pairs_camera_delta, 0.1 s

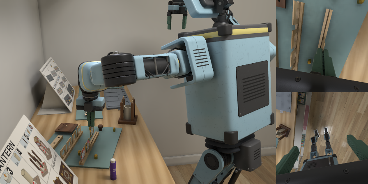R 228 -382 1439, -1 95 32, 80 -18 57, 110. L -203 139 1068, -3 95 32, 99 6 -9, 1. Base. Camera 578, 1 -95 -31

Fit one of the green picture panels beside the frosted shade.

R: position x=+0 y=+0 z=+0 | L: position x=+14 y=-28 z=+14 rotation rx=-0.4 ry=+6.3 rz=+1.7 grip=-1 | base forward=+0 left=+0 turn_left=+0.0
